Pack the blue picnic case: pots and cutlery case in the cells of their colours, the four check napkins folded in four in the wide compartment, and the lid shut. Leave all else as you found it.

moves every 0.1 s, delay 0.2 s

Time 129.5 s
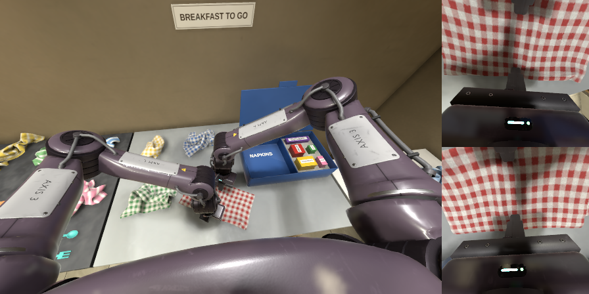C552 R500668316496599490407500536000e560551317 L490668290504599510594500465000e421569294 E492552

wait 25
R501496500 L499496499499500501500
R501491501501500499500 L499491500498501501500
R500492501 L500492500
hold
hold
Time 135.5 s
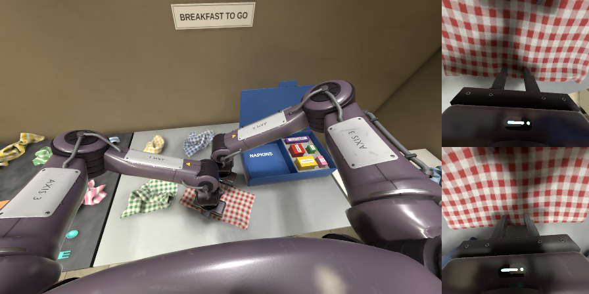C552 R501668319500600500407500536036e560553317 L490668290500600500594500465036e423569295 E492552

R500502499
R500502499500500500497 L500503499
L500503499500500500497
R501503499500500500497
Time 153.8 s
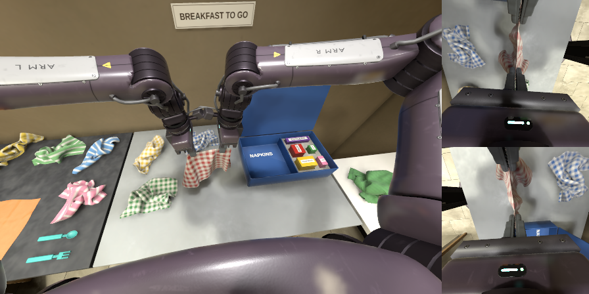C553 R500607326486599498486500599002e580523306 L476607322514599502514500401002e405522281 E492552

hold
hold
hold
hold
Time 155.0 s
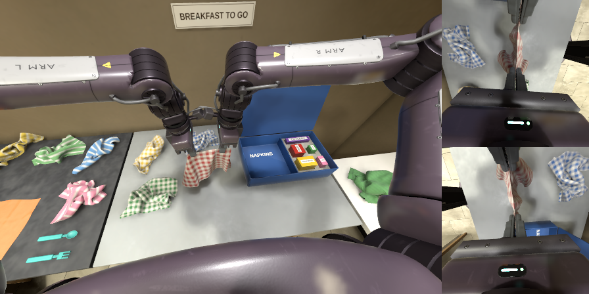C553 R500607326486599498486500599002e580523306 L476607322514599502514500401002e405522281 E492552

hold
hold
L500499499500500500524
hold
hold
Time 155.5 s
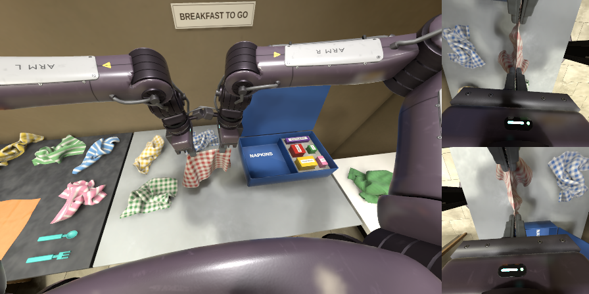C553 R500607326486599498486500599002e580523306 L476607322514599502514500401002e405522281 E492552

hold
hold
hold
hold
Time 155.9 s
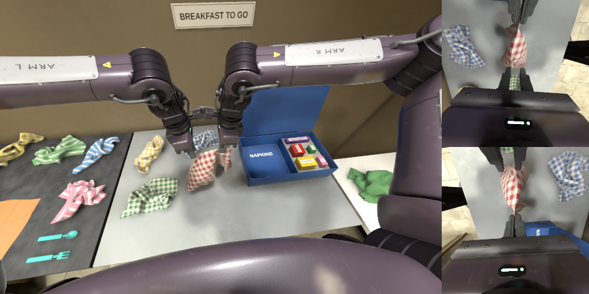C553 R500607326486599498486500599002e580523306 L476607322514599502514500401025e405522281 E492552

hold
hold
hold
hold
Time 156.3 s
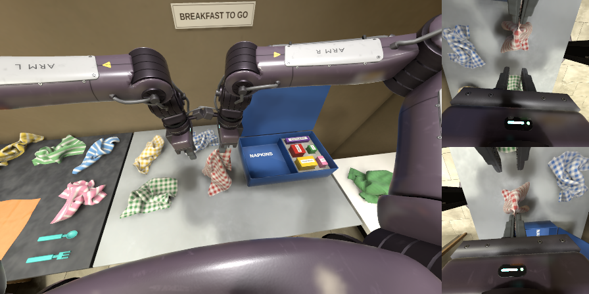C553 R500607326486599498486500599002e580523306 L476607322514599502514500401026e405522281 E492552

R493490503500505500500 L483498496e490498492
R486481506500510500500e485488500 L465497493e477498482
R483478506501511500500e482482497 L457497492500500500500
R482479506501511499500e482485498 L457498492
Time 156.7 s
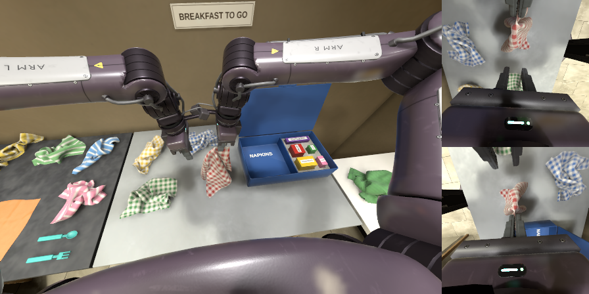C553 R498604328486599498491501600002e578523306 L470607322514599502514500401026e402522279 E492552

R483479507500511500500e480490500 L459498493
R483480507500511501500e481487497 L461498494
R483480506500513501500e480485495 L461500494500500502500
R481480504501514501500e479489497 L460501493
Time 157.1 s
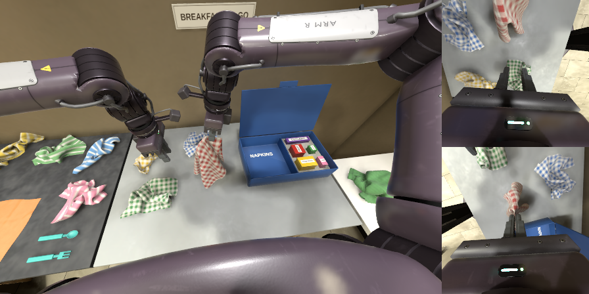C552 R491595331486599501508500600002e572516306 L453606319514599502514500401026e391523268 E492552

R479481503501514502500e479491497 L460502493499500502500
R477481503501515502500e477487494 L461502494499500503500
R478480504501515502500e476488494 L461503494500500503500
R481482503500514502500 L464503494500499503500
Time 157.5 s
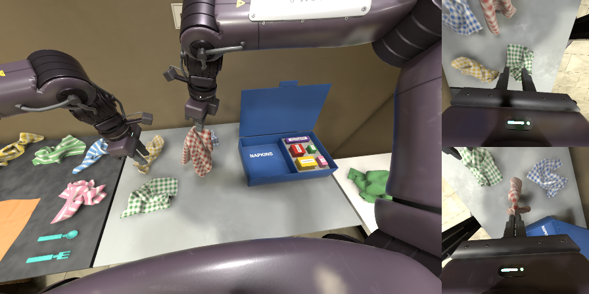C553 R481586333485599505530500595002e563510303 L434607316512599501514499401026e383525258 E492552

R489489501500508501500 L479502495
L495499498500500501500
L502498500
hold
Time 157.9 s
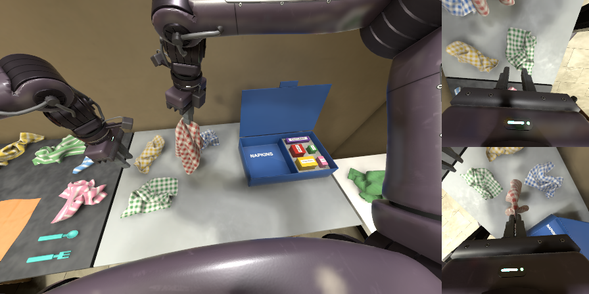C552 R474580335485599508545500589002e556506301 L422608314509600501515500401026e379528251 E492552

hold
hold
hold
R501499499500501500500
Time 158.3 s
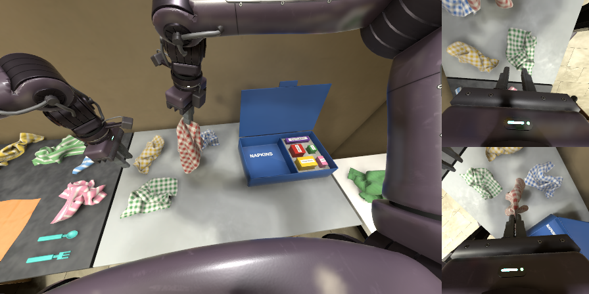C553 R474580335484598508545500590002e555506301 L422608314509600501514500401026e378528251 E492552

hold
hold
hold
hold
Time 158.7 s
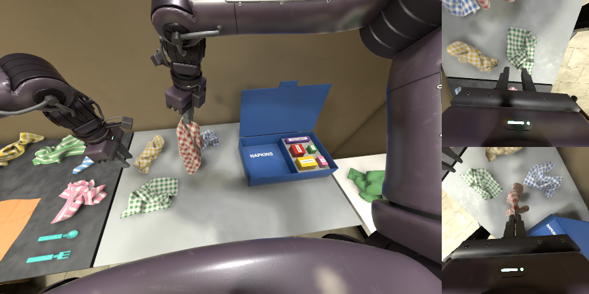C553 R474580335485599508545500589002e555506301 L422608314509600501514500401026e379528251 E492552

hold
hold
hold
hold
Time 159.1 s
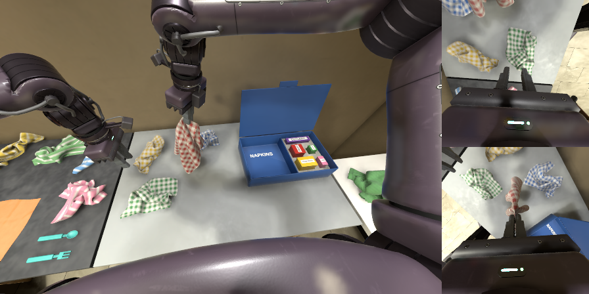C553 R474580335485599508545500589002e555506301 L422608314509600501514500401026e379528251 E492552

hold
hold
hold
hold
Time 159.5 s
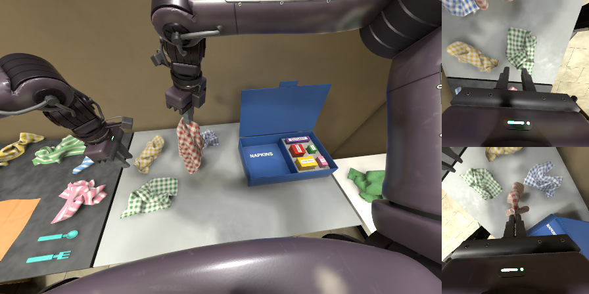C553 R474580335485599508545500589002e555506301 L422608314509600501514500401026e379528251 E492552

hold
R498506498500505500500 L496504496500500503500
R494512498500510500500 L492509493500500505500
R494515497500511500500 L492511492499500505500
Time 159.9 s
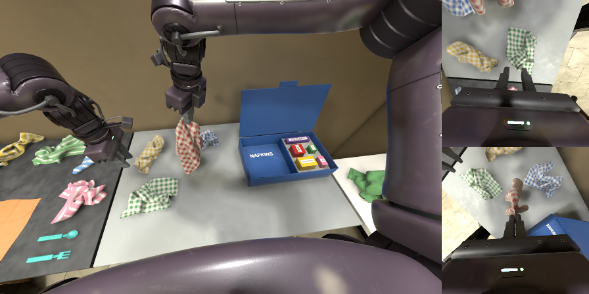C553 R474581335485598508546500589002e555506301 L421608314508600501514500401026e379528251 E492552

R497516495501510500500 L493510493499500505500
R505519492500506500500 L497507494500500504500
R511520489499502500500 L502504495
R515522487499500499500 L505503495
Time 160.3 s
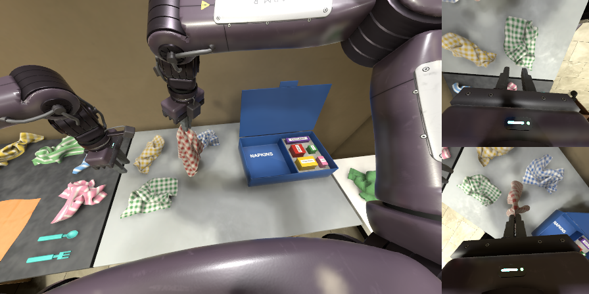C553 R472588333487599511559499580002e553510303 L418613311501600500514500401026e379529251 E492552

R517524487499500498500 L505503495
R517525486e509508504 L505503496
R516524486499500499500 L505503496
R517524486499500499500 L505502496
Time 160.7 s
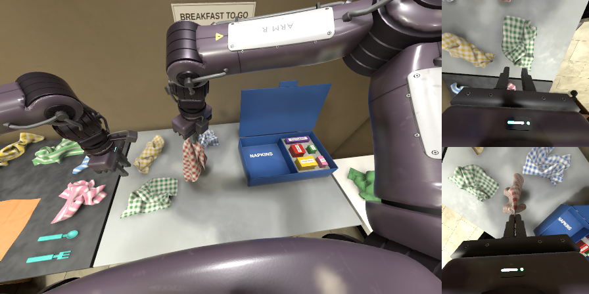C552 R478599328489599509560500580002e557514306 L419615310500600500514500401026e378530251 E492552

R517524486498500499500 L505502496
R517524486498500498500 L506503496
R517524486499500498500 L506503496
R517524486499500499500 L505503496
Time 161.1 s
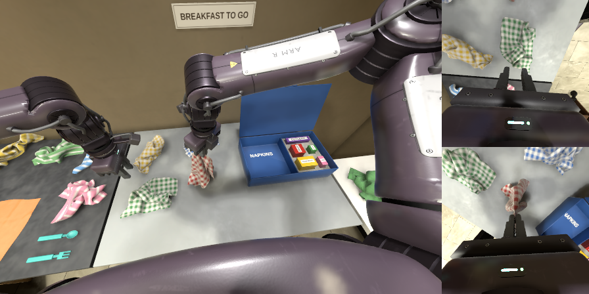C552 R485610323491599507560500580002e562518308 L421616308500600500514500401026e378530251 E492552

R517525486499500499500e507509503 L505504496
R519526485499500498500 L507504497
R519525485499500498500 L507505497
R519525484499500498500 L508505497
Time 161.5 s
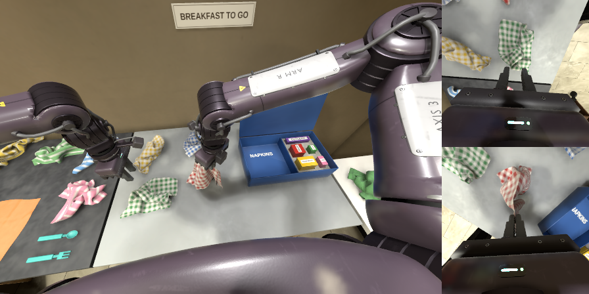C552 R492621317493600505560500580002e566523310 L423618307500600500514500401026e378531252 E492552

R520526484499500498500 L508506498
R520526484498500499500 L508506498e504497507
R520526484498500499500 L508506498
R520526483499500498500e504512503 L508505498
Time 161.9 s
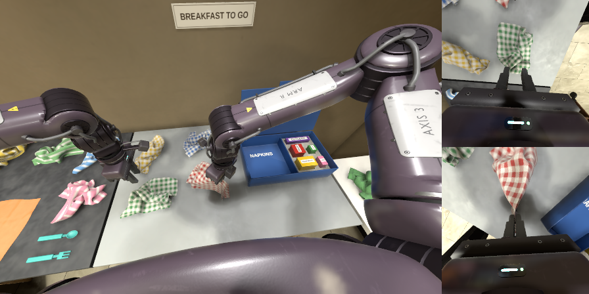C552 R501633310496600504560499580002e569529312 L426621307500600500514500401026e379531254 E492552

R520525483499500498500e504513503 L508505497
R519524484499500498500e504514502 L508506497
R519524484499500498500e505514502 L508506498
R519521485e507513501 L508505498
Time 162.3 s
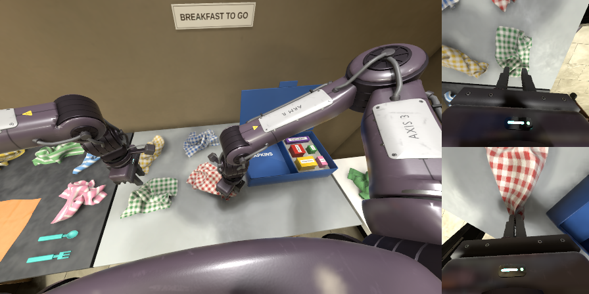C552 R509645303499600501560500580002e571535313 L429624306500600500514500401026e380531256 E492552

R518518486e514516500 L509505497
R518517486e518523498 L510505497
R519516486e519521496 L510505498
R519516486e518518495 L510505497
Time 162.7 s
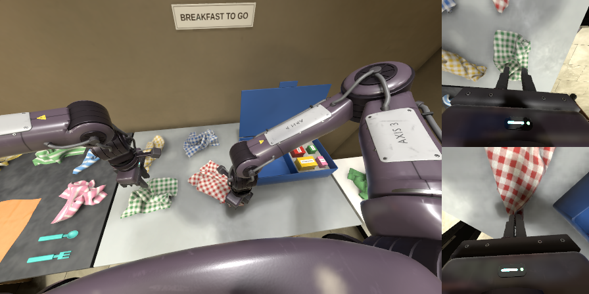C552 R517655297500600500560500580002e575542313 L432628305500600500514500401026e381532259 E492552

R517515486e519521494 L509504497
R517515486e523524492 L509504497
R516515487e522522491 L508505498
R510509492e513514493 L506503498
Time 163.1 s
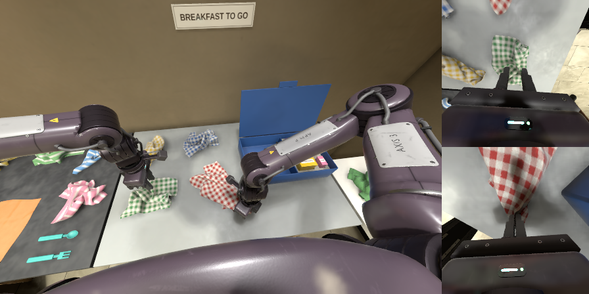C552 R525662291500600501560500580002e583552311 L436630305500600500514500401026e383532262 E492552

Re505504498 L502500499
R500499499
hold
hold
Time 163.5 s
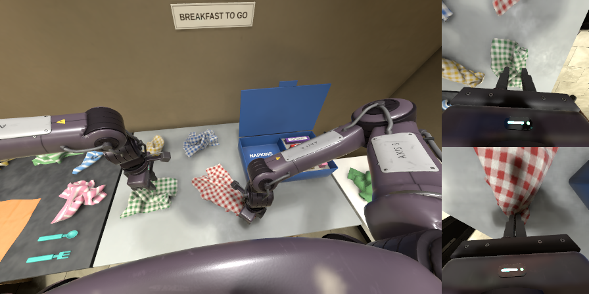C552 R528665289500600501560500580002e589558308 L438631305500600500514500401026e383532264 E492552

hold
R500500499500500500524
hold
hold
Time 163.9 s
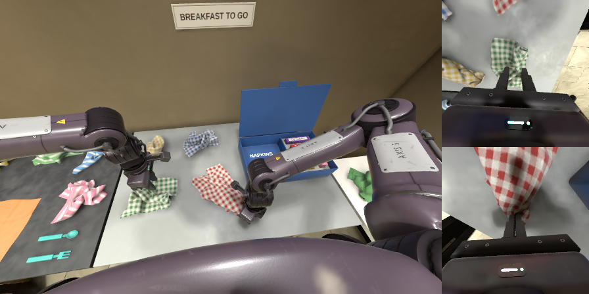C552 R529665288500600501560499580002e589558308 L438631305500600500514500401026e384532264 E492552

hold
hold
hold
hold
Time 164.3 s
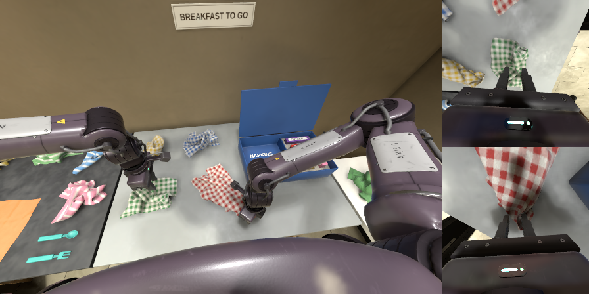C552 R528665288500600500560499580026e589558309 L438631305500600500514500401026e384532264 E492552

hold
R502490499 L508498500500500500540
R504481498 L515497501500500500540
R506478499499500500500 L519496502500500500540
R508478501499498500500 L522496504500500500540
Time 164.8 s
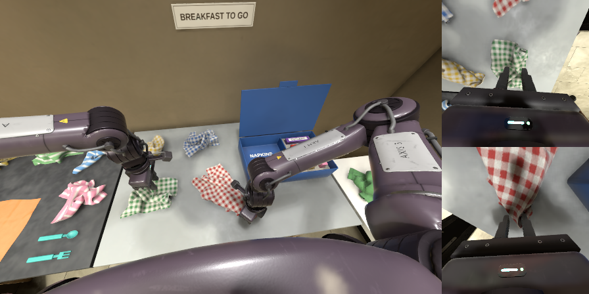C552 R529662288500600501560499580026e590557308 L440630305500600500514500401026e385532265 E492552

R513478504500493500500e517482489 L526497505500500500535
R517478506500489500500e523480484 L531498505e522498523
R521477508500487500500e527482479 L534497505e525495525
R522477510500486500500 L536498506e528497525
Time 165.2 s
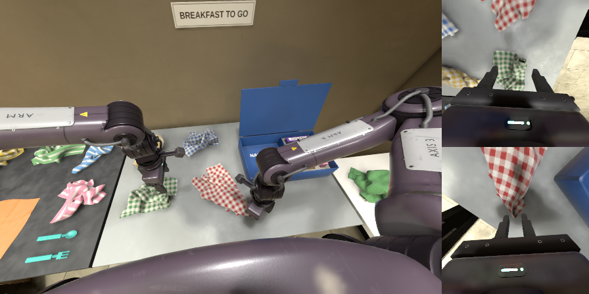C553 R533651290500600500554500584026e596548305 L450628307500600500514500401080e391530272 E492552

R523479510500486500500 L536499505e528500522
R522478510500486500500 L535498506e529499520
R522479510500486500500 L535498506
R520481510500486500500 L534498505
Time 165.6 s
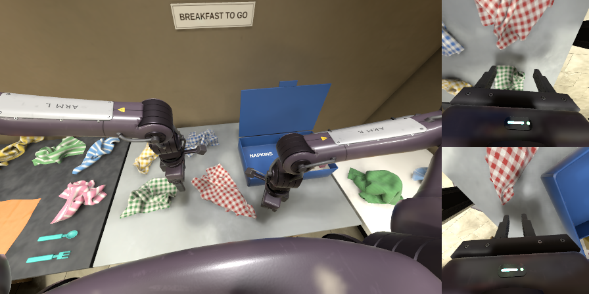C553 R543642295499600500535500594026e608543294 L466628310500600500514500401081e402530283 E492552

R516484510500487499500 L533499504
R512488511500488499500 L531499504
R509491512501489500500 L530499504
R509492512501489500500 L530499504e529501509
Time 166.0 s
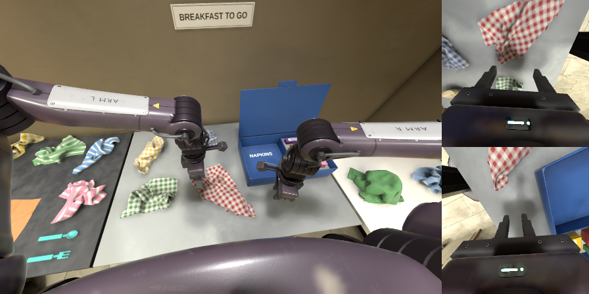C552 R551635300500600499515501599026e617542283 L481628313500600500514500401081e415530291 E492552

R509492512500489500500 L530499503e529501508
R508492510500490500500 L528499502e526501506
R504495506500494499500 L516500501
R501498501500498499500 L504499500
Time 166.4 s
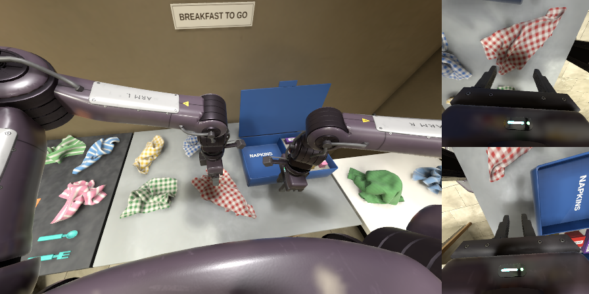C553 R555632305499600499498501600026e620542278 L495628315500600500514500401081e428531295 E492552

L498499499
hold
hold
hold
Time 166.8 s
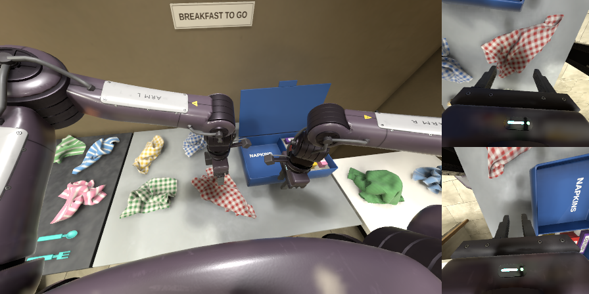C553 R556631307500600499494501600026e620542278 L498628315500600500514500401081e432531296 E492552

L494510508500497500460
L487521517500495500460
L484526520500494499460
L485525520500494499500
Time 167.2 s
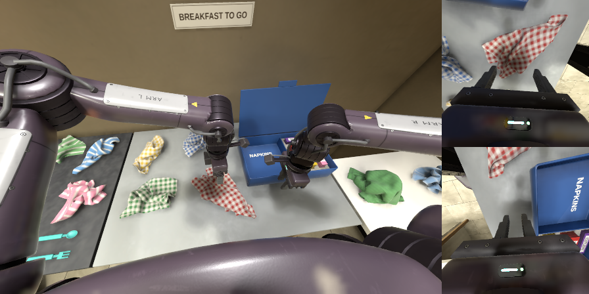C552 R556631307500600500494500600026e620542278 L496631318500600500517500402081e431532296 E492552

L485524519501494500460
L486524519501494500463
L487524518500494500500
L488524517500494500500
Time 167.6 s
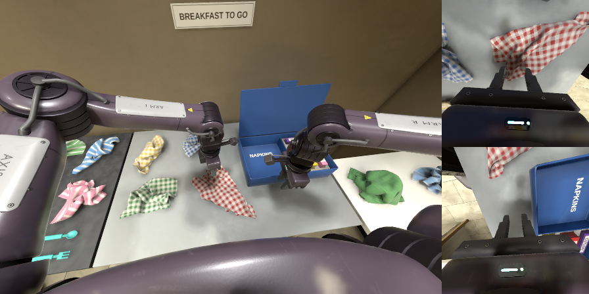C553 R556631306500600499494501600026e620542277 L490643327500600500526500404041e430540297 E492552

L490524515501495500500e505513502
Re499499502 L492524512501496500500
L494522510500496500500
L496521507500496500500
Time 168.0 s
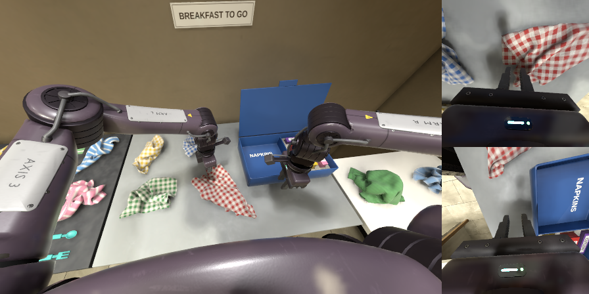C553 R556630306500600499494501600026e620541277 L485654335500600500534500406020e431546298 E492552

L497519504
L498515502
L499513500
L499510499
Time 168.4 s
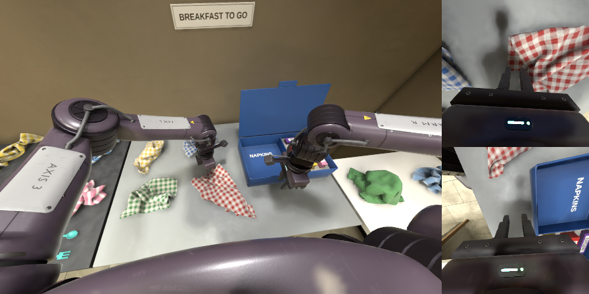C553 R556631306500600499494501600026e620542277 L483664338500600499538499408020e434553299 E492552

L499505499
R499499499 L499501499
hold
hold
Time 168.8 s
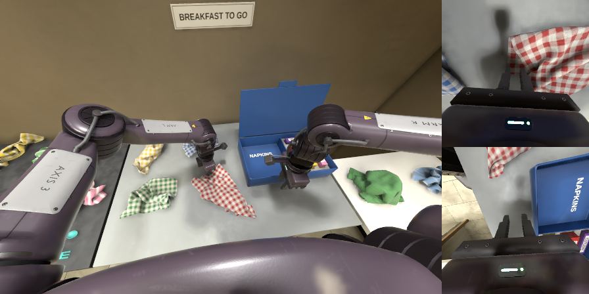C553 R556631306500600499494500600026e620542278 L483667339500600500538500408020e435556299 E492552

hold
hold
L498499499
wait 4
L499501499
L499503499
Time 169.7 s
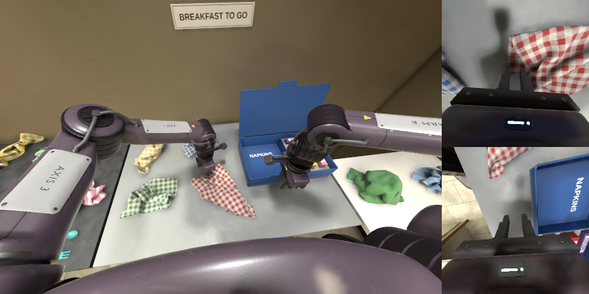C553 R556631306500600499494501600026e620542278 L483667339500600500538500408020e435556299 E492552

L500503498
L500503498
hold
hold
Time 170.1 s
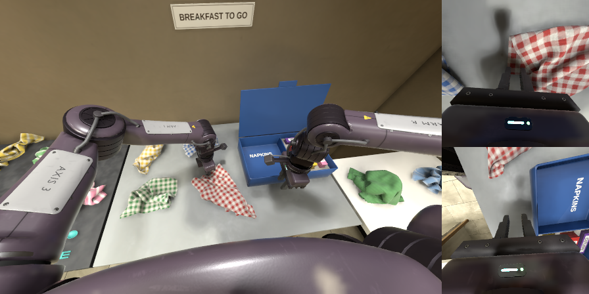C552 R556631307500600500494500600026e620542278 L483668339500600500538500408020e435557299 E492552

hold
L499503498500500499497
hold
L499503498500500500500
hold
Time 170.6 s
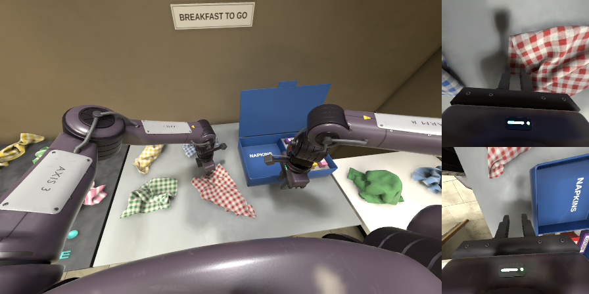C552 R556631307500600500494500600026e620542278 L483668339501600500538500408020e435557299 E492552

L499502498500500500497
hold
L499503498500500500497
hold
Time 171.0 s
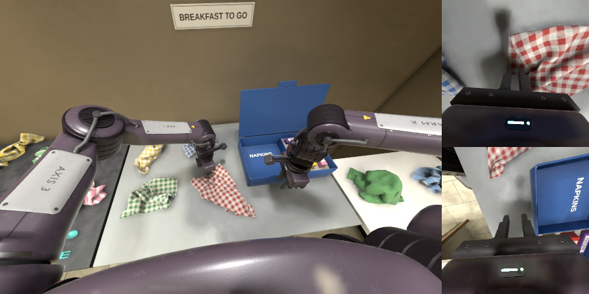C552 R556631307500600499494500600026e620542278 L483668339500600500538500408015e435557299 E492552

L499502498500500500497
hold
L499503499500500500497
hold
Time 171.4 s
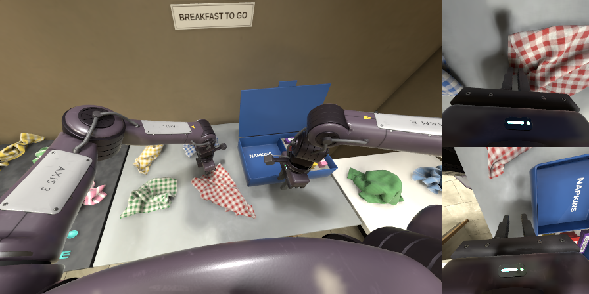C552 R556631307500600500494500600026e620542278 L483668339500600500538500408010e435557299 E492552

L499503498500500500497
hold
L499502498
hold
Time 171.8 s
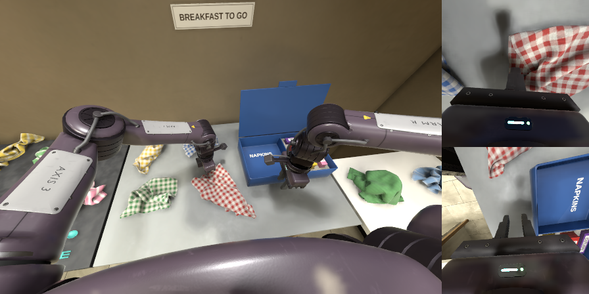C552 R556631307500600500494500600026e620542278 L483668339500600500538500408000e435557299 E492552

L499503498
hold
hold
L499502498
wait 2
L499495499500504500500
L498491498500509500500
L498488498500511500500
L498487499500510500500
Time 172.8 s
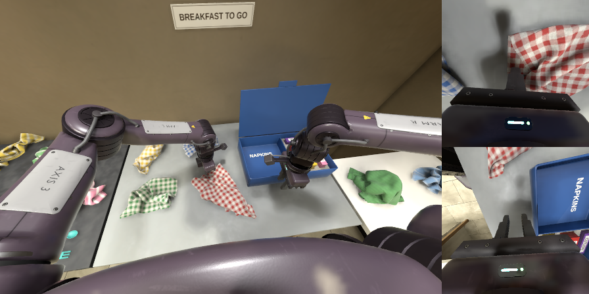C553 R556631307500600499494501600026e620542278 L483667339500600500536500407000e435556299 E492552

L499491499500506500500
hold
hold
hold
